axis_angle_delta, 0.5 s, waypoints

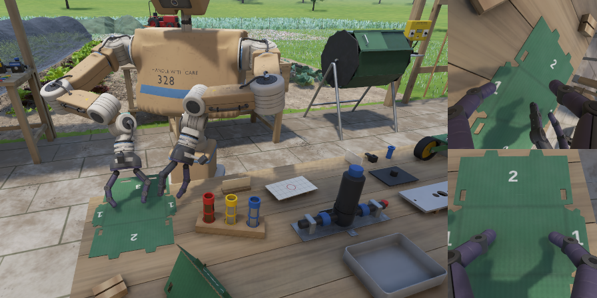R 454 -75 36, 52 23 -82, 36 -93 -3, 69, tips 0 -43 144, 0 43 145. L 427 50 64, 55 -21 -81, 74 -34 59, 70, tips 0 44 145, 0 -43 146. Base. Camera 1040 313 553, -87 -15 -46, -17 99 1

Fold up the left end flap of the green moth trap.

right position: -0.2 0.2 -0.2; rotation: -0.71 -0.36 0.60 2.3; gripper: 7.0; thumb: 0.0 0.0 0.0; index: 0.0 0.0 0.0
left position: 0.0 0.2 -0.6; rotation: -0.45 0.31 0.84 3.0; thumb: 0.0 0.0 0.0; index: 0.0 0.0 0.1
base: 0.0 0.0 0.0
